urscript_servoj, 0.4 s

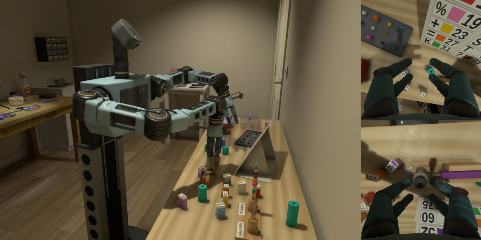R joints 77 -9 -79 66 -107 96 152, 445 120 96, 0 0 -100, -19 98 0, 33, tips 19 -24 131, 19 24 131, -19 24 131, -19 -24 131. L joints -12 96 16 124 -101 80 -31, 442 387 171, 32 13 -94, 38 -93 0, 33, tips 19 25 131, 19 -25 131, -19 -25 131, -19 25 131. Torso joints 657. Base. Camera 826 -926 575, -45 85 -28, 89 46 -1
servoj([1.3456, -0.1620, -1.3776, 1.1587, -1.8685, 1.6835, 2.6604]) # right
rq_move(181) # right
set_thumb([0.019, -0.024, 0.131]) # right
set_index([0.019, 0.024, 0.131]) # right
set_middle([-0.019, 0.024, 0.131]) # right
set_ring([-0.019, -0.024, 0.131]) # right
servoj([-0.2125, 1.6690, 0.2878, 2.1592, -1.7546, 1.3906, -0.5443]) # left
rq_move(179) # left
set_thumb([0.019, 0.025, 0.131]) # left
set_index([0.019, -0.025, 0.131]) # left
set_middle([-0.019, -0.025, 0.131]) # left
set_ring([-0.019, 0.025, 0.131]) # left
set_torso([0.657])
set_base([0.000, 0.000, 0.0000])

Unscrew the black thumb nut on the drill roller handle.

servoj([1.3416, -0.1515, -1.3750, 1.1769, -1.8765, 1.6831, 2.7355]) # right
set_index([0.019, -0.025, 0.132]) # left
set_middle([-0.019, -0.025, 0.132]) # left
set_ring([-0.019, 0.025, 0.132]) # left
